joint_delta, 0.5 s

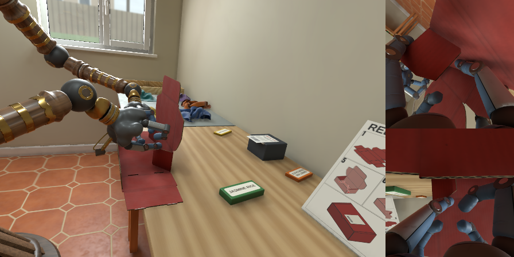R joints 98 23 -128 122 -3 -57 -13, 640 -93 89, 77 22 -60, 28 73 63, 15, tips 0 0 178, 34 0 132, 0 35 132, -34 0 132. L joints 67 50 -106 89 111 -53 -85, 609 103 45, 3 -87 -50, -1 50 -87, 44, tips 0 29 186, 104 -4 178, 0 -34 132, -79 -2 179. Torso joints 406. Base. Camera 495 -755 380, 35 88 -31, 94 -34 10

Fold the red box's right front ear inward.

R413701644566954430301501t500500500i500500500m500500500r500500500 L498500501497501497497509t500508502i493499502m500500501r508497500 B500500500
